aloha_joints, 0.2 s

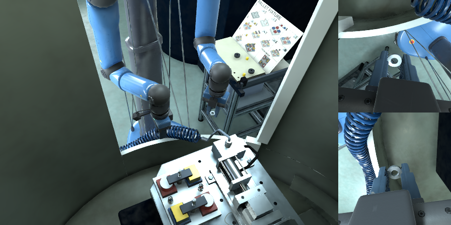R joints -10 -14 126 0 -112 -72, 336 -175 372, 0 0 -100, 99 -15 0, 24. L joints -27 -5 118 0 -112 -31, 361 69 372, 1 -1 -100, -85 -53 0, 24. Torso joints 806. Base. Camera 875 -465 1252, -54 33 -78, 52 85 0
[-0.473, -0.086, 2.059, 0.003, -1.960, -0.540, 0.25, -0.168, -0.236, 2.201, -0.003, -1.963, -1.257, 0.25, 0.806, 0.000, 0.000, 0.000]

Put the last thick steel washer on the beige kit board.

[-0.471, -0.091, 2.065, 0.005, -1.960, -0.541, 0.12, -0.173, -0.238, 2.205, -0.005, -1.963, -1.253, 0.12, 0.806, -0.007, 0.017, 0.071]
